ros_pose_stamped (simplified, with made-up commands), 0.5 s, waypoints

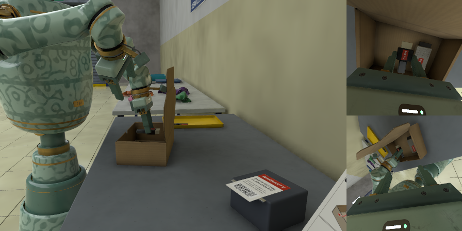R 478 -210 276, -16 68 -71, -9 -73 -68, 70. L 442 19 88, 20 5 -98, 23 -97 0, 39. Base. Camera 825 -831 353, -31 92 -23, 95 32 0
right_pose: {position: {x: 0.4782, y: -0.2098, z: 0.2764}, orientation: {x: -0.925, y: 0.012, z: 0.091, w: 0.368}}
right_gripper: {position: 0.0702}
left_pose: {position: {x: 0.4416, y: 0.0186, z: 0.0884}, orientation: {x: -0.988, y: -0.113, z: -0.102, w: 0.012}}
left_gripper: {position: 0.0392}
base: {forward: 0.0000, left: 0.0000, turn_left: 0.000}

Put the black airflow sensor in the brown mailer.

right_pose: {position: {x: 0.4779, y: -0.2093, z: 0.2768}, orientation: {x: -0.925, y: 0.012, z: 0.091, w: 0.368}}
left_pose: {position: {x: 0.4423, y: 0.0189, z: 0.0238}, orientation: {x: -0.988, y: -0.114, z: -0.104, w: 0.010}}
left_gripper: {position: 0.0295}
base: {forward: 0.0000, left: 0.0001, turn_left: 0.000}
